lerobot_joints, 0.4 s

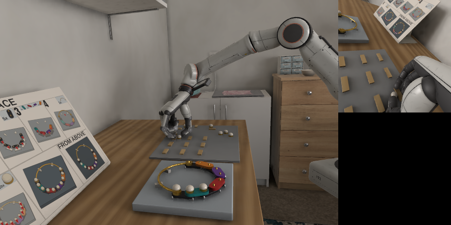R joints 44 33 80 22 74 -96, 616 -320 13, -6 19 -98, 96 29 0, 9, tips 24 45 155, 25 89 157, 9 62 105, -14 57 94, -30 55 85. Torso joints 343. Base. Camera 812 626 334, -17 -96 -22, -98 18 -6
{"j1.pos": 43.5, "j2.pos": 33.4, "j3.pos": 79.9, "j4.pos": 21.7, "j5.pos": 74.2, "j6.pos": -95.8, "grip.pos": 6, "thumb_x.pos": 24.1, "thumb_y.pos": 45.3, "thumb_z.pos": 154.8, "index_x.pos": 25.1, "index_y.pos": 89.0, "index_z.pos": 156.9, "middle_x.pos": 8.6, "middle_y.pos": 61.8, "middle_z.pos": 105.3, "ring_x.pos": -13.9, "ring_y.pos": 57.3, "ring_z.pos": 93.9, "little_x.pos": -30.1, "little_y.pos": 55.3, "little_z.pos": 84.6, "t1.pos": 342.8, "forward.pos": 0.0, "left.pos": 0.0, "turn_left.pos": 0.0}

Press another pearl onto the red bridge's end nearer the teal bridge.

{"j1.pos": 43.5, "j2.pos": 33.4, "j3.pos": 79.9, "j4.pos": 21.6, "j5.pos": 74.2, "j6.pos": -95.8, "grip.pos": 0, "thumb_x.pos": 24.2, "thumb_y.pos": 52.1, "thumb_z.pos": 154.9, "index_x.pos": 25.2, "index_y.pos": 79.6, "index_z.pos": 157.1, "middle_x.pos": 8.5, "middle_y.pos": 62.0, "middle_z.pos": 105.6, "ring_x.pos": -13.9, "ring_y.pos": 57.3, "ring_z.pos": 94.0, "little_x.pos": -29.9, "little_y.pos": 55.3, "little_z.pos": 84.2, "t1.pos": 342.8, "forward.pos": 0.0, "left.pos": -0.2, "turn_left.pos": 0.0}
